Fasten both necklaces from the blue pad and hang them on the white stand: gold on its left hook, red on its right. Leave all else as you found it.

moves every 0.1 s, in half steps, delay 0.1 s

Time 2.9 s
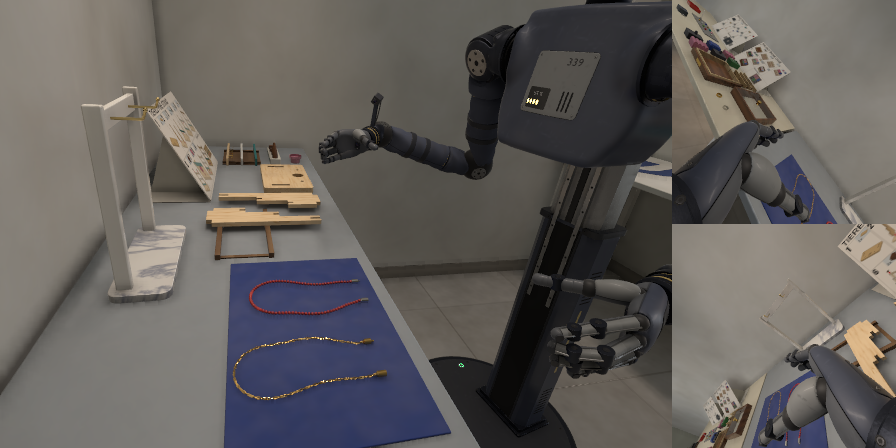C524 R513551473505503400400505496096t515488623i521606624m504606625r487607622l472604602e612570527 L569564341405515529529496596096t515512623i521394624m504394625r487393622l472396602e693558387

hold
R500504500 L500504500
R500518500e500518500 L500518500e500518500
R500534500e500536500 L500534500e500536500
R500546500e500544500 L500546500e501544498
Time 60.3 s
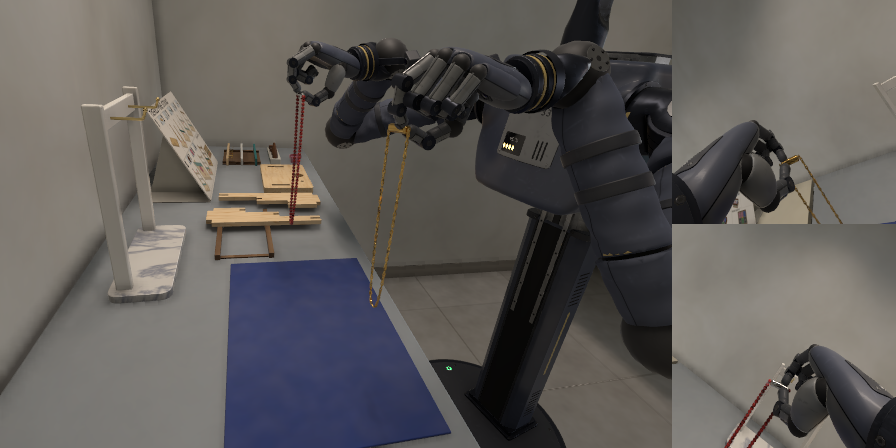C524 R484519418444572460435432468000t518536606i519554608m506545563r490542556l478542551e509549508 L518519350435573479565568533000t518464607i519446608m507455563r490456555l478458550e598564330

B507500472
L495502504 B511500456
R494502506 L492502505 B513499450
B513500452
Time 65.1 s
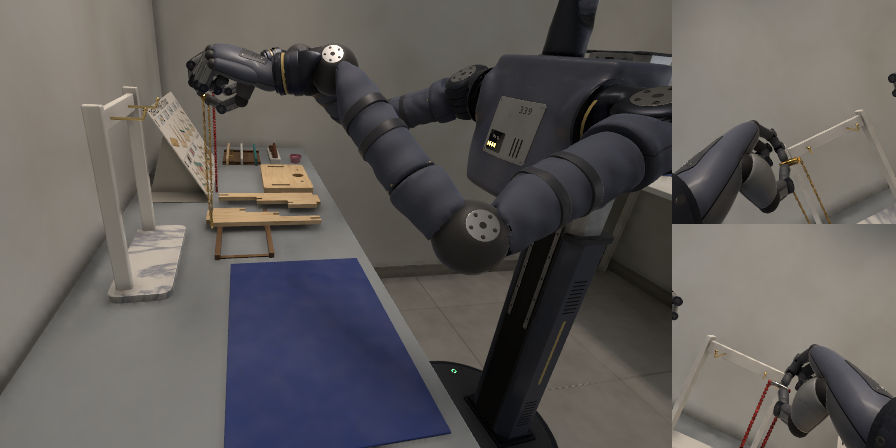C524 R436523461443570457429432485000t518536606i519554608m506545563r490543556l478542551e524548539 L447522408430570515571568516000t517465607i520446608m507455563r490456555l478458550e546550356

hold
hold
hold
hold
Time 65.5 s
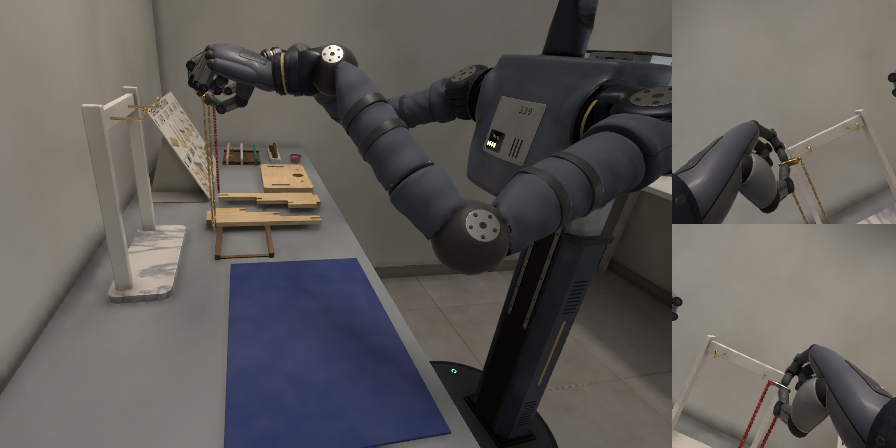C524 R435522461443570457429432485000t518536606i519554608m506545563r490543556l478542551e524548539 L447522408430570515571568516000t517465607i520446608m507455563r490456555l478458550e546550356

hold
hold
hold
L494500504t502495498
R499500497 L484500511
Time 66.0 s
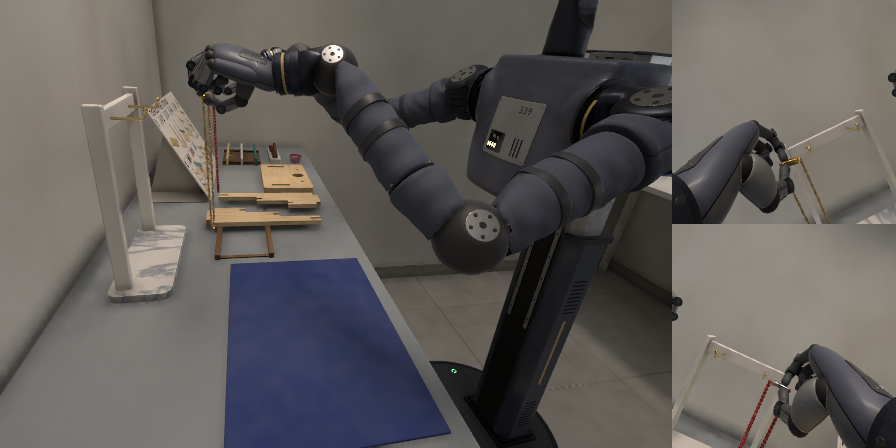C524 R435522461443570457429432485000t518536606i519554608m506545563r490543556l478542551e524548539 L447522408430570515571568516000t517465607i520446608m507455563r490456555l478458550e546550356

R492500492 L475498517
R484498486500498500500 L465498524498498499500
R474498475 L455498528500496500500
R461498470502496501500 L447498527500496500500
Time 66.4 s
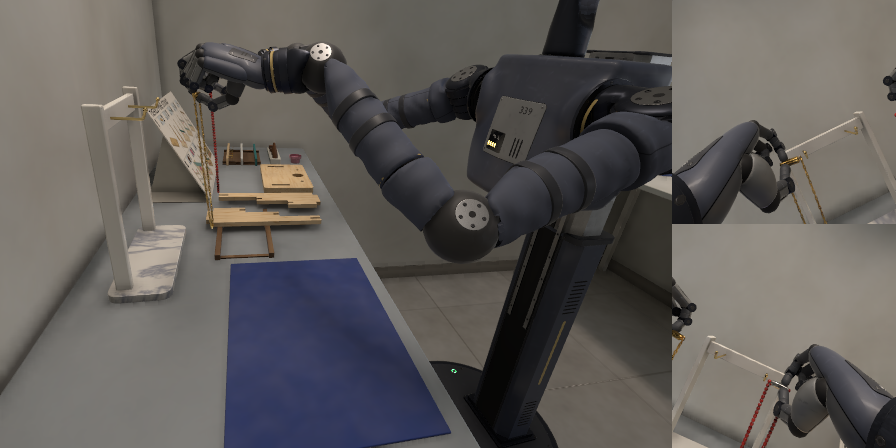C524 R434522459443570457429432484000t518536606i519554608m506545563r490543556l478542551e522548537 L442522411430570514572568516000t518465607i520446608m507455563r490456555l478458550e543548361

R446498463 L441498515t501493497i500507495
R435496465500498500500t501505498i501494497 L438498501t501492496i500508494
R436498472t501506498e469478456 L444500493t502491496i501509494e485458515
R443498481t501507497i502492496 L451498487t502490496e486452502
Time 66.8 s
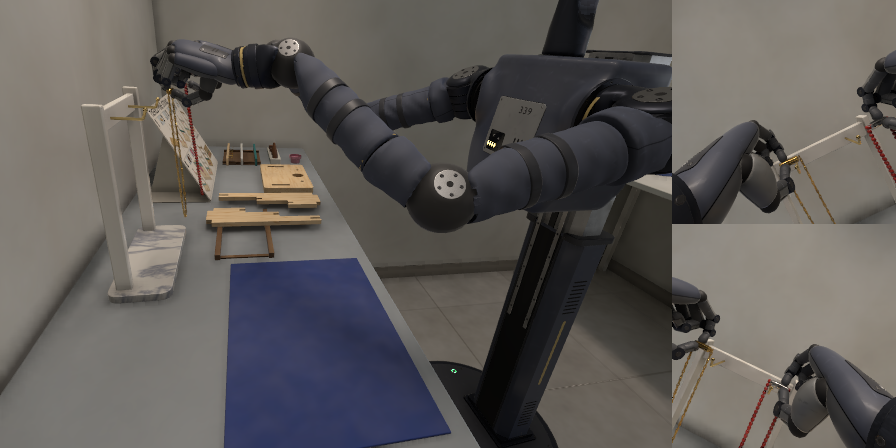C524 R421522451444570456429432482000t518536606i519554608m506545563r490543556l478542551e514545525 L428522415430571513572568517000t518464607i519446608m507455563r490456555l478458550e538539370

R451498487t501509496i502492495 L459498489t502489495i503510493e488454501
R457500490t501510495i502491494 L466498492i502511492e491462505
R462498492t501511495i501490493 L471498492e493466506
R470500493t501510495 L474500491t501491496i502510493e494472508
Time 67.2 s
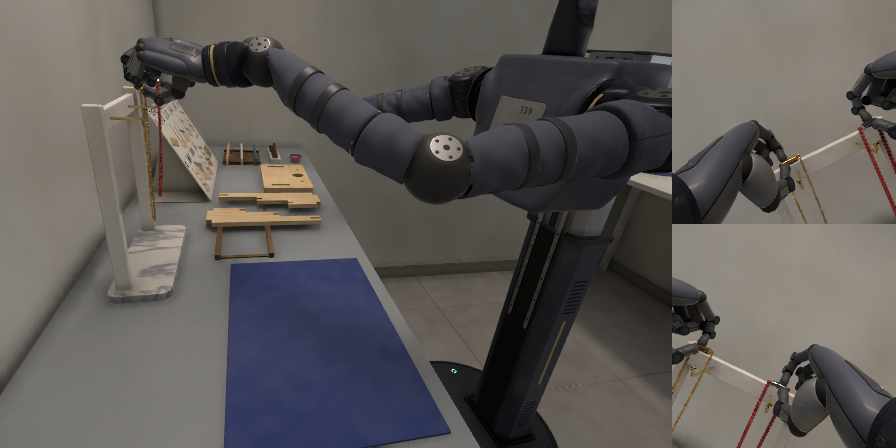C524 R411522449444570456429432482000t518536606i522554608m506545563r490543556l478542551e511542519 L420522413430570513571568517000t518464607i519446608m507455563r490456555l478458550e536532371

R478504499t502509495i498492495 L483504488t500494498i500507495e497484503
R486510507t501505497i501495497m500500499l500500499 L492508488t500495498i499506495e497492497
R491516511t501504498 L498514486t501495498e503502488
R494520513 L501520487i501506496
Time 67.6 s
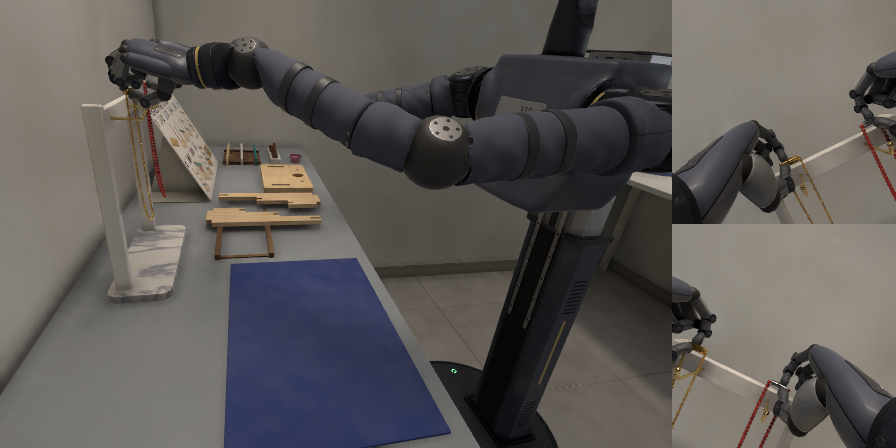C524 R406523448444570456429432482000t518536606i520554608m506545563r490543556l478542551e509540516 L415523410430570513571568517000t518464607i519446608m507455563r490456555l478458550e535528371

R498524510 L503526488
R499526508t501505498 L502526490
R499526506 L502526495
R500524504 L502524496
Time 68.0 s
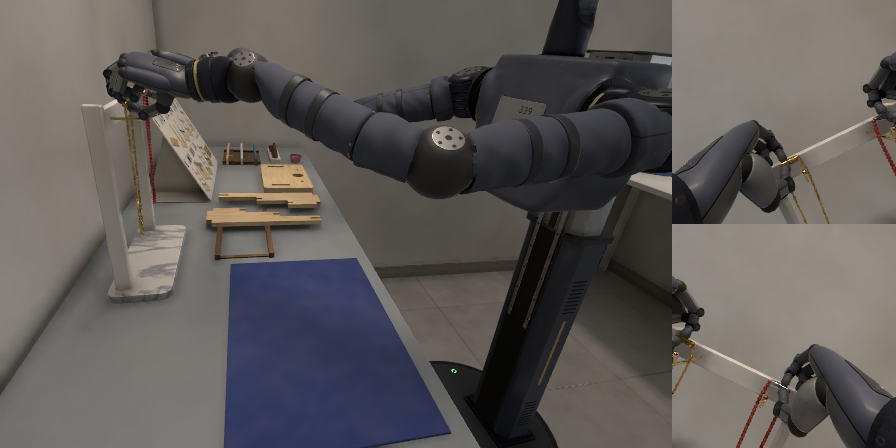C524 R405528451444570456429432482000t518536606i519554608m506545562r490543555l478542550e510542518 L416528408430570513571568517000t518464607i519446608m507455563r490456555l478458550e536531369

R501520503 L501520498
R502514501 L501514498
hold
R500500500
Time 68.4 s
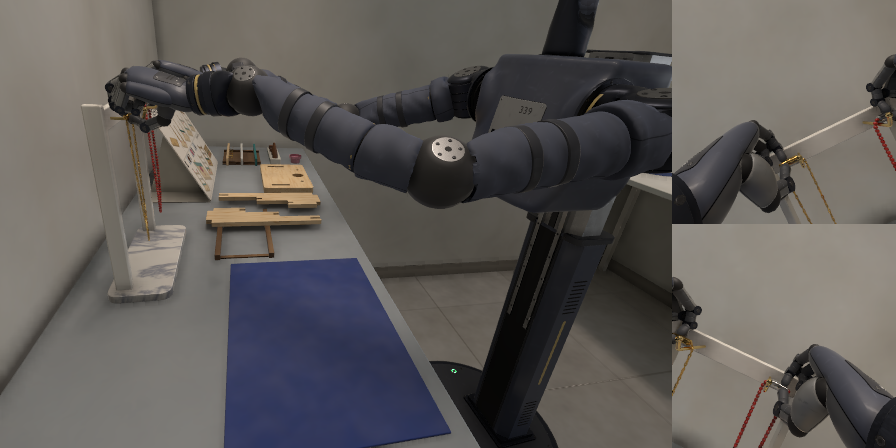C524 R405533451444570456429432482000t518536606i519554608m506545562r490543555l478542550e511544518 L416533407430570513571568517000t518464607i519446608m507455563r490456555l478458550e537534369

hold
hold
hold
hold
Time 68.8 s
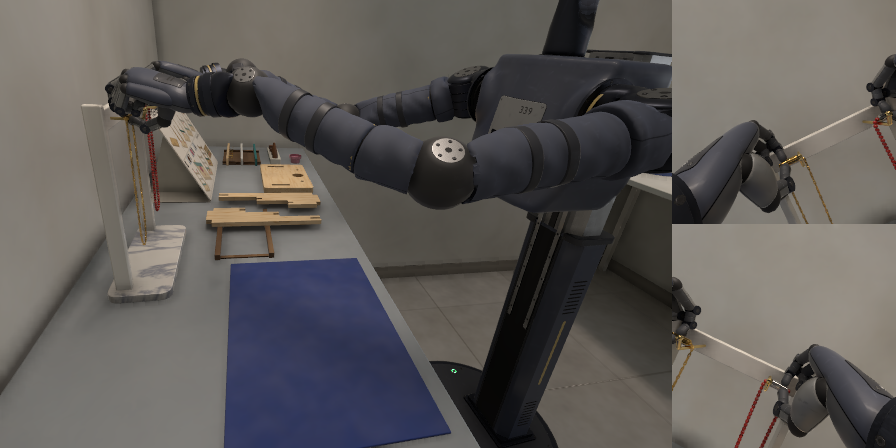C524 R405533451444570456429432482000t518536606i519554608m506545562r490543555l478542550e511544518 L416533407430570513571568517000t518464607i519446608m507455563r490456555l478458550e537534368

Rt501504498i501496498 Lt500496499i501505497
Rt500502499i500499499 Lt500499500i500502499
Rt500499500i500501500 Lt500501500i500499500
Rt500498500i500502500 Lt500502500i500498500
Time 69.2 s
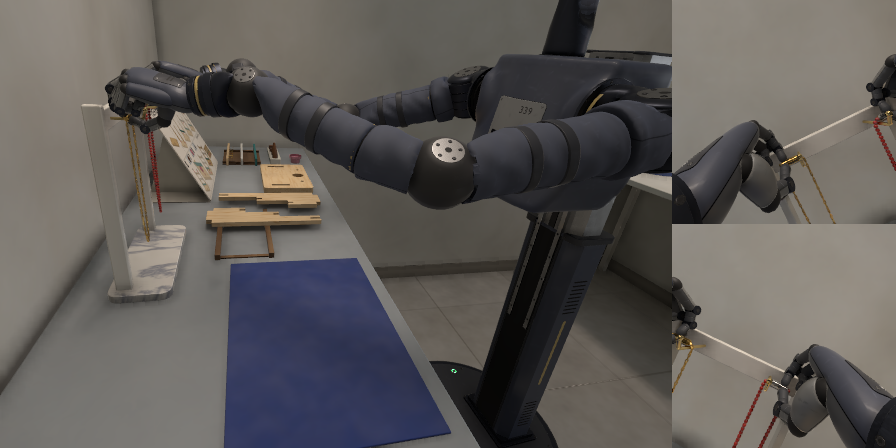C524 R405533451444570456429432482000t518536606i519554608m506545562r490543555l478542550e511544518 L416533407430570513571568517000t518465607i519446608m507455563r490456555l478458550e537534368

Rt500496500i500503500 Lt500503500i499497500
Rt500495501i499505500m500500501r500500501 Lt500506500i499492500m500500502r500501501l500501501
Rt499490501i498512499m500499505r500499502l500500503 Lt499509499i498488499m500501506r500503503l500501502
Rt499494501m500499508r500498506l501497504 Lt499506499i499491499r500501505l501501504
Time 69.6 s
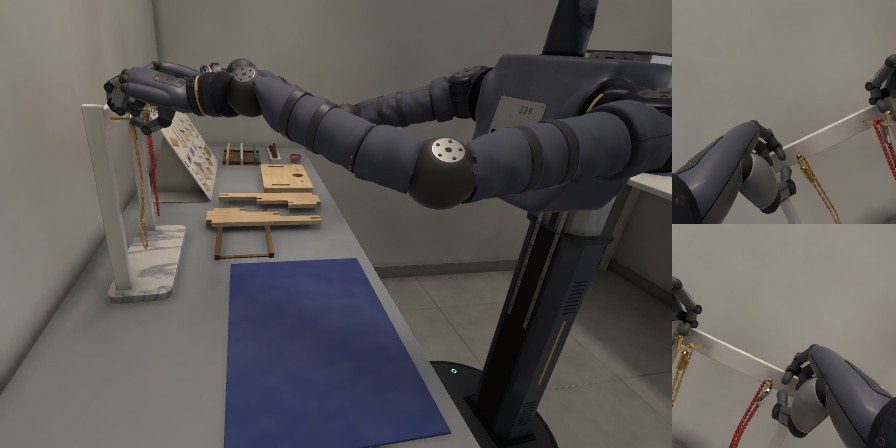C524 R405533451444570456429432482005t518532607i519558608m506545562r490543555l478542550e511544518 L416533407430570513571568517005t518468607i518441608m507455563r490457556l477458550e537534368

Rt499497499m500499508r500499504l500499504 Lm499500506r500503505l501502506
Rt500500499i500502500m500500506r500499506l501497504 Lm499500506r500501506l501501503
Rm500500504r500499505l501499505 Lr500501505l500500502
Rr500499505 Ll500500502
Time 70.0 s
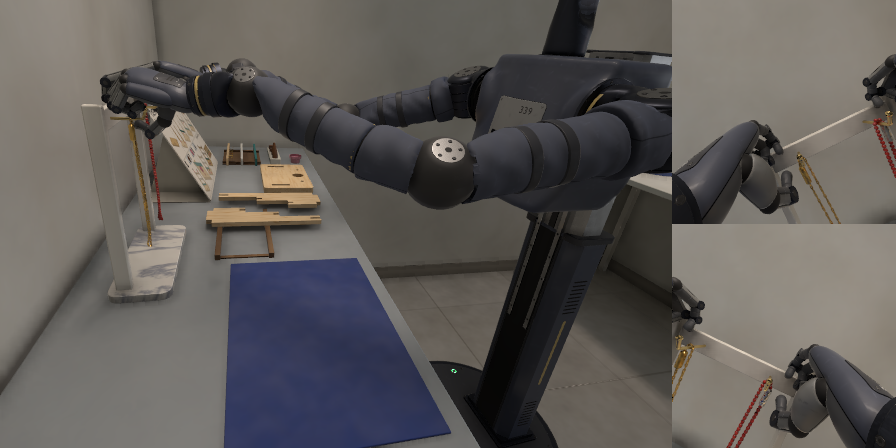C524 R405533451444570456429432482015t517526607i517568607m506543572r490541561l478540555e511544518 L416533407430570513571568517015t517474606i517432607m506456571r490460562l478460556e537534368

R502500501r500500502 Lr500500502
R505498502r500500501 L506498501
R511494505l500500501 L513496499l501500501
R521490512 L525490498
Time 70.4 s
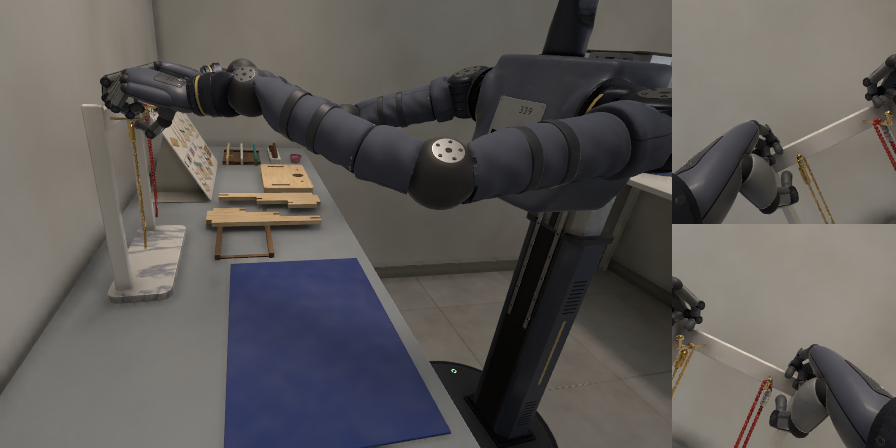C524 R405533452444570456429432482015t517526606i517568607m506543574r490540566l479539559e512545519 L417533407430570513571568517015t517474606i517432607m506456574r490460566l478460558e537535367

R533486519 L538486499
R552484530 L560484498l500501501e517516451
R567482541 L579482495
R575482548 L588484493
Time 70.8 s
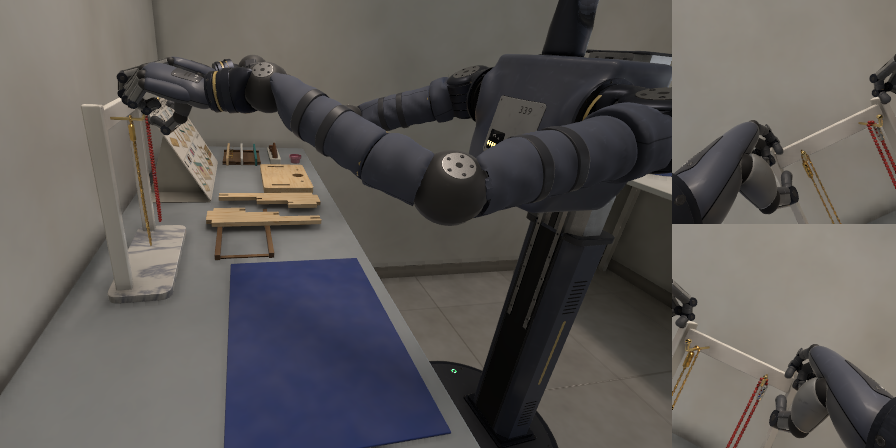C524 R412530456444570456429432482015t517526606i517568607m506543574r490540566l479539560e515546525 L425530407430570513571568517015t517474606i517432607m506456574r490460566l479460559e540537361

R577484549 L591486492
R575488548 L589488491e529516449
R573490548 L585488491e527510453
R560490537 L570490494e522508464
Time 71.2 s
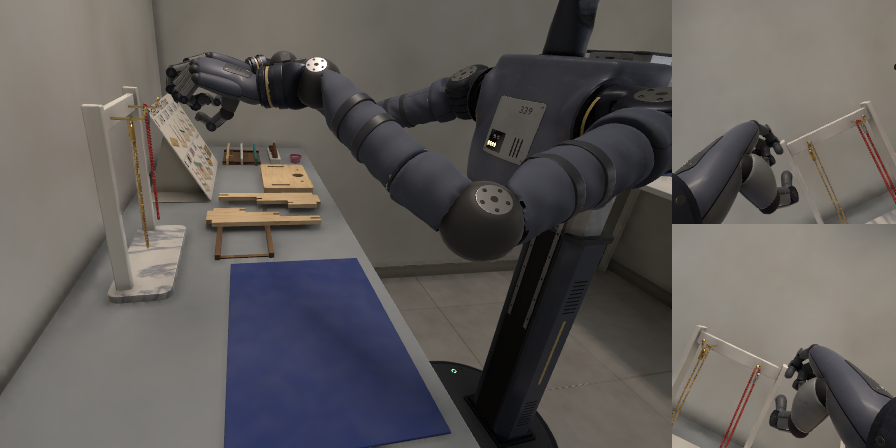C524 R428527466443570456429431483015t517526606i517568607m506543574r490540566l479539560e525548541 L444527405430570513571568517015t517474606i517432607m506456574r490460566l478461559e546543349

R543492526 L550494496
R520496513 L526498496
R505502504
hold
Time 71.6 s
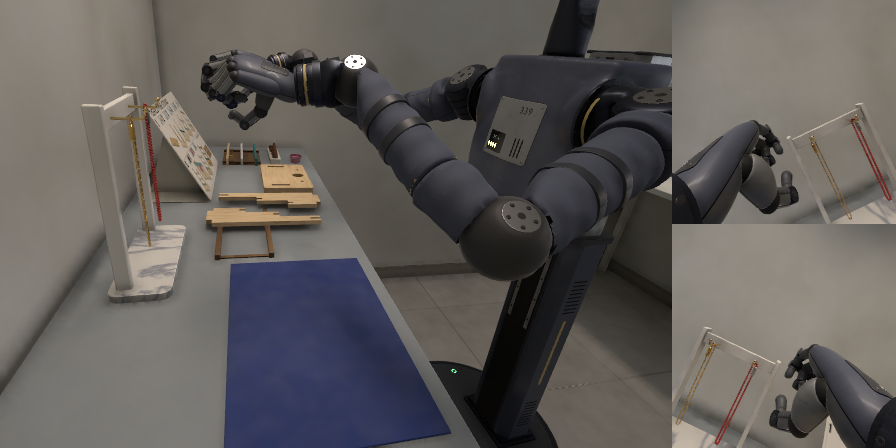C524 R438525473444570456429432482015t517526606i517568607m506543574r490540566l479539560e532546550 L456525404430570513571568517015t517474606i517432607m506456574r490460566l478461559e550544343

hold
hold
hold
hold
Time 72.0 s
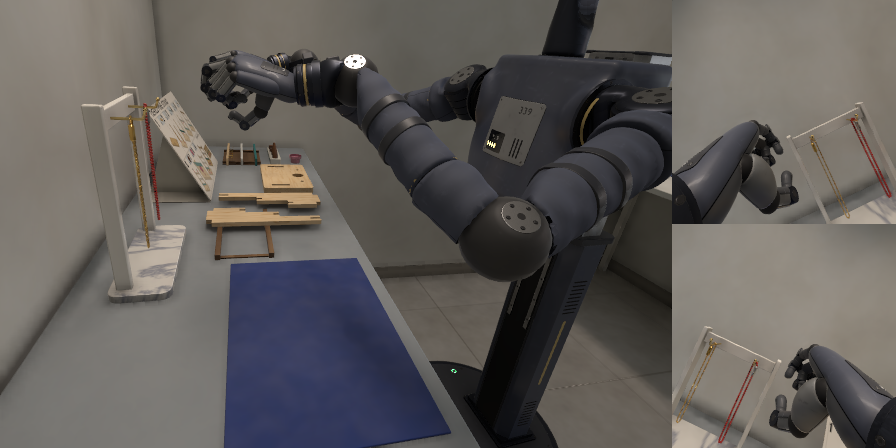C524 R438525473444570456429432482015t517526606i517568607m506543574r490540566l479539560e532546550 L455526404430570513571568517015t517474606i517432607m506456574r490460566l478461559e550544343

hold
hold
hold
hold
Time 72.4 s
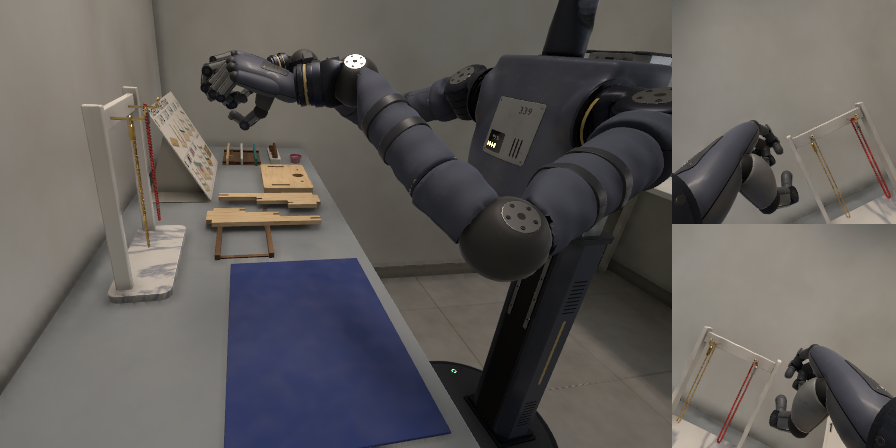C524 R438525473444570456429432482015t517526606i517568607m506543574r490540566l479539560e532546550 L455526404430570513571568517015t517474606i517432607m506456574r490460566l478461559e550544343

hold
hold
hold
hold
